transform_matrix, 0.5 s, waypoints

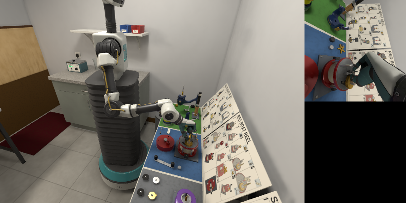R 515 -379 112, 33 -33 -88, 75 66 4, 6, tips 14 31 124, 16 59 126, 7 44 68, -10 41 61, -21 40 55. Base. Camera 334 -1015 712, -6 86 -51, 100 8 2
matrix: -0.569 0.751 0.335 0.515 0.677 0.659 -0.328 -0.379 -0.467 0.040 -0.883 0.112; gripper: 0.006; thumb: 0.014 0.031 0.124; index: 0.016 0.059 0.126; middle: 0.007 0.044 0.068; ring: -0.010 0.041 0.061; little: -0.021 0.040 0.055
base: 0.000 0.000 0.000

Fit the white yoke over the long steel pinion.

matrix: -0.575 0.746 0.336 0.515 0.673 0.665 -0.324 -0.379 -0.465 0.040 -0.884 0.142; thumb: 0.015 0.032 0.125; index: 0.015 0.062 0.126; middle: 0.007 0.043 0.071; ring: -0.010 0.041 0.063; little: -0.021 0.040 0.057
